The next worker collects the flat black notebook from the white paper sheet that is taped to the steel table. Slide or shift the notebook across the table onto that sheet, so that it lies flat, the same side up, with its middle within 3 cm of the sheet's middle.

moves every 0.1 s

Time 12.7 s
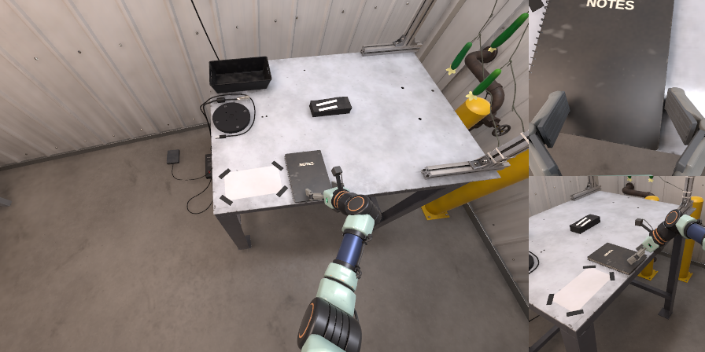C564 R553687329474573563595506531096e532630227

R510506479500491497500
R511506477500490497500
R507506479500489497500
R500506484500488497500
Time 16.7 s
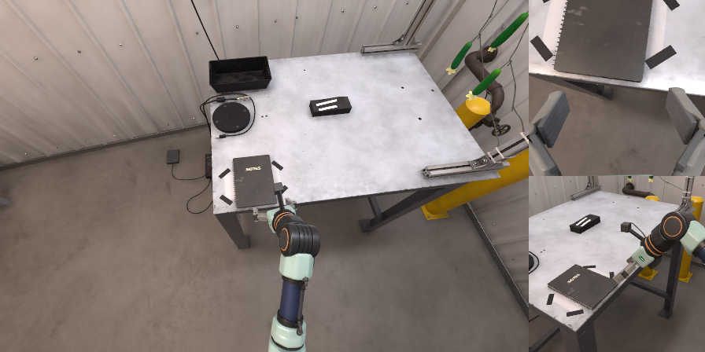C564 R506668305477576560595505530096e509644197

hold
hold
hold
hold
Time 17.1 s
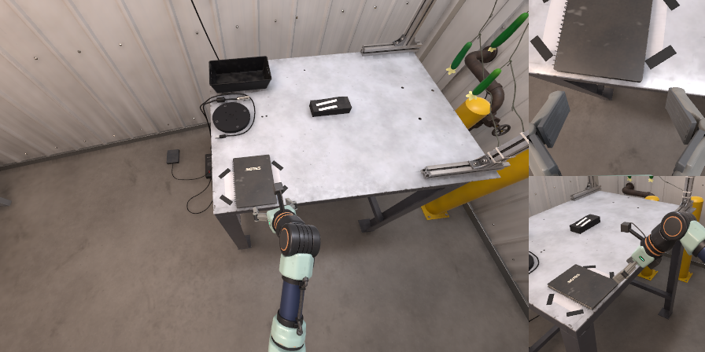C564 R506668305477576560595505530096e509644197

done
